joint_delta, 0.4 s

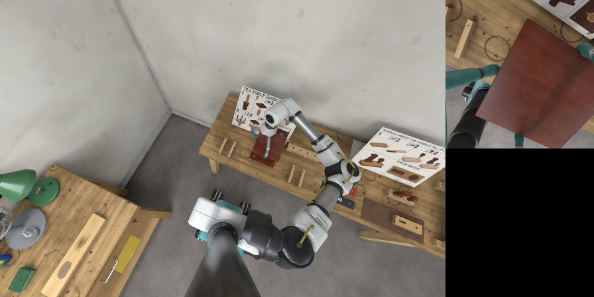R joints 74 29 -75 94 -104 98 -26, 500 -40 1026, -1 -1 -100, -4 -100 1, 141, tips 0 -39 198, 84 47 198, -84 47 198. Torso joints 484. Base. Camera 31 16 1983, 33 14 -93, 38 -93 0

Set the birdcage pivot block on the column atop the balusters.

R495499498500494491500485t500509499i452491507m548491507 B500500500
